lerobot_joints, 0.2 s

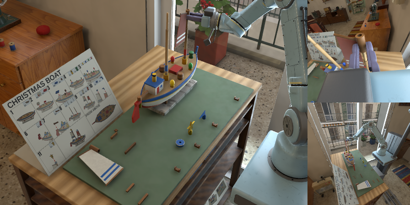R joints 49 36 15 106 -42 -73 50, 634 -261 349, 97 26 1, 26 -97 -1, 15. Torso joints 575. Base. Camera -31 942 1054, 44 -62 -65, -82 -57 0
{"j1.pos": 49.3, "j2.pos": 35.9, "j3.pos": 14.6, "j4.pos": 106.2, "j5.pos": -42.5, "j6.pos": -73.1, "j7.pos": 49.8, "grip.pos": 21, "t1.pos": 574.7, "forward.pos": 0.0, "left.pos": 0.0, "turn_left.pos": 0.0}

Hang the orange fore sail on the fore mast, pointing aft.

{"j1.pos": 49.3, "j2.pos": 36.4, "j3.pos": 14.6, "j4.pos": 106.3, "j5.pos": -42.2, "j6.pos": -73.4, "j7.pos": 49.3, "grip.pos": 10, "t1.pos": 574.8, "forward.pos": 0.0, "left.pos": -0.1, "turn_left.pos": 0.0}
